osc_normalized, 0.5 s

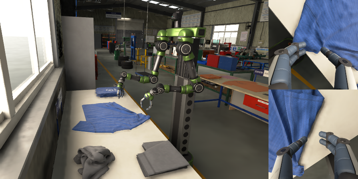R 545 -210 111, 0 0 -100, -66 -75 0, 31, tips 0 -25 145, 12 23 146, -12 24 147. L 382 132 103, 32 0 -95, 76 -59 26, 40, tips 0 29 145, 12 -28 146, -12 -28 146. Base. Camera 971 1612 746, -29 -91 -28, -95 30 3

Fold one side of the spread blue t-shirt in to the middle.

[0.317, -0.125, -0.029, -0.010, 0.000, -0.196, 0.50, 0.000, 0.000, 0.000, 0.000, 0.000, 0.000, 0.000, 0.000, 0.000, -0.207, 0.095, -0.052, -0.002, -0.177, -0.012, 0.37, 0.000, 0.000, 0.000, 0.000, 0.000, 0.000, 0.000, 0.000, 0.000, 0.000, 0.000, 0.000]
